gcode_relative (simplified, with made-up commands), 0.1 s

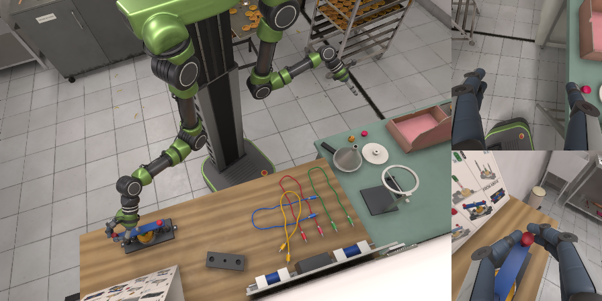R 232 -750 1017, -4 -82 -58, -94 -17 31, 11, tips 0 -15 145, 12 9 144, -12 17 147. L 267 573 975, 17 55 -82, 95 -30 0, 126, tips 0 75 145, 12 -74 147, -12 -74 147. Base. Camera 740 -430 2047, -45 22 -87, 59 80 -10

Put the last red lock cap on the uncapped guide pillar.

T1 G91 G1 X-0.2 Y-0.2 Z-2.9 A-0.1 B0.2 C0.0 S0.0
